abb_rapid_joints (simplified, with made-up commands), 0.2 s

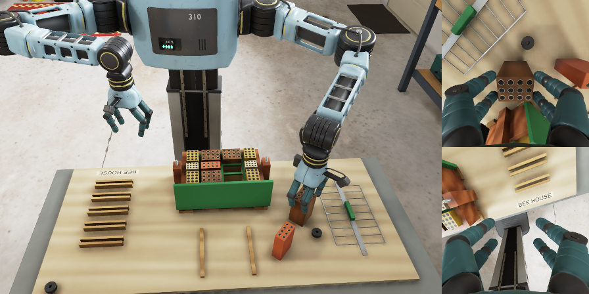R joints 99 52 -96 133 -86 87 4, 340 -135 1043, 0 0 -100, -22 -98 -1, 59, tips 19 -38 131, 19 38 131, -19 37 131, -19 -37 131. L joints 84 62 -97 91 -93 78 -7, 501 342 948, 0 0 -100, 80 -60 0, 54, tips 19 35 131, 19 -36 131, -19 -36 131, -19 35 132. Torso joints 764. Base. Camera 1120 138 1681, -74 -2 -67, -3 100 0
T_ROB_R: MoveAbsJ [98.7,51.5,-95.9,133.1,-85.8,86.7,3.9], v10, fine, tool0;
T_ROB_R: g_MoveTo 59.4;
T_ROB_R: Set_thumb [18.6,-37.7,131.2];
T_ROB_R: Set_index [18.6,37.8,131.0];
T_ROB_R: Set_middle [-18.6,37.4,131.0];
T_ROB_R: Set_ring [-18.6,-37.5,131.0];
T_ROB_L: MoveAbsJ [84.4,61.5,-96.8,90.5,-93.0,77.9,-7.5], v10, fine, tool0;
T_ROB_L: g_MoveTo 54.4;
T_ROB_L: Set_thumb [18.6,34.6,131.3];
T_ROB_L: Set_index [18.6,-36.0,131.3];
T_ROB_L: Set_middle [-18.6,-36.0,131.4];
T_ROB_L: Set_ring [-18.6,35.0,131.6];
Set_torso [763.6];
Set_base [0.0,0.0,0.0];

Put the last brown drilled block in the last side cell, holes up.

T_ROB_R: g_MoveTo 59.8;
T_ROB_R: Set_thumb [18.6,-37.3,131.3];
T_ROB_R: Set_index [18.6,38.1,131.0];
T_ROB_R: Set_middle [-18.6,37.7,131.0];
T_ROB_R: Set_ring [-18.6,-37.8,131.0];
T_ROB_L: MoveAbsJ [84.4,61.6,-96.8,90.7,-93.0,77.8,-7.4], v10, fine, tool0;
T_ROB_L: g_MoveTo 34.6;
T_ROB_L: Set_thumb [18.6,23.6,129.3];
T_ROB_L: Set_index [18.6,-20.5,128.8];
T_ROB_L: Set_middle [-18.6,-20.4,128.9];
T_ROB_L: Set_ring [-18.6,20.6,129.1];
Set_base [0.0,0.1,0.0];
